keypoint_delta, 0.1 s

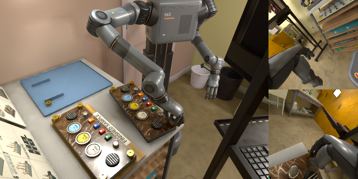R 184 602 564, 0 100 0, 94 0 -35, 18, tips 16 29 123, 25 64 125, 6 63 124, -14 43 56. L 523 751 969, 0 100 0, 27 0 96, 80, tips 17 2 123, 28 -94 124, 6 -95 125, -17 -96 121. Base. Camera 1533, 1 60 80, 100 -1 0

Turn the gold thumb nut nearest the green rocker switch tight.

R501500500513500494486501505t502510498i499495498m500495499r500500500 L500500500502500505499500496t500500500m500501500r500500500 B500500500
